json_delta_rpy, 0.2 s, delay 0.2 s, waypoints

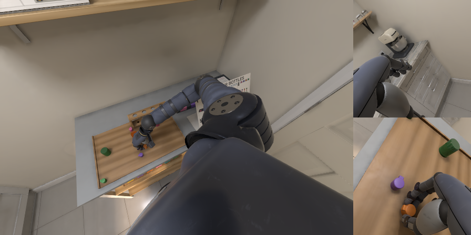R 404 -160 26, -10 -14 -98, 57 80 -17, 15, tips 15 30 124, 24 60 126, 7 60 125, -10 40 61, -21 40 55. L 429 420 391, 32 11 -94, -88 -32 -34, 96, tips 15 12 123, 21 -106 124, 4 -106 125, -13 -107 122, -28 -104 102. Base. Head -54 55. Camera 92 -58 709, 34 -46 -82, -81 -59 0

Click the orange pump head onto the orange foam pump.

{"right": {"position": {"x": 0.0, "y": -0.6, "z": 7.9}, "rotation": {"roll": 0.2, "pitch": 0.2, "yaw": -0.4}, "grip": 0.00, "thumb": {"thumb_x": 0.8, "thumb_y": 9.4, "thumb_z": -2.8}, "index": {"index_x": -0.8, "index_y": -5.4, "index_z": -1.9}, "middle": {"middle_x": -0.2, "middle_y": -4.2, "middle_z": -1.5}, "ring": {"ring_x": 0.0, "ring_y": 0.5, "ring_z": -3.4}, "little": {"little_x": -0.1, "little_y": 0.0, "little_z": -2.3}}, "left": {"position": {"x": 0.1, "y": -0.4, "z": -0.6}, "rotation": {"roll": 0.2, "pitch": 0.2, "yaw": -0.1}}, "head": {"pan": 0.9, "tilt": -0.1}}
